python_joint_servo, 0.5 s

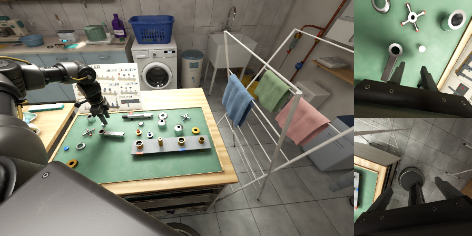R joints 159 37 -145 143 -49 28 -155, 340 -299 326, 0 0 -100, -42 -91 0, 110. L joints 103 71 -125 82 -68 8 43, 438 617 90, 0 -1 -100, 85 52 -1, 42. Torso joints 815. Base. Camera 123 34 652, 63 29 -72, 42 -91 0
right.servo_j([2.774, 0.653, -2.531, 2.496, -0.862, 0.493, -2.704])
right.gripper.move(0.110)
left.servo_j([1.806, 1.236, -2.187, 1.431, -1.194, 0.136, 0.744])
left.gripper.move(0.042)
torso.move(0.815)
base.move(0.000, 0.000, 0.000)

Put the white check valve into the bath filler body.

left.servo_j([1.679, 1.235, -2.137, 1.211, -1.146, 0.192, 0.556])
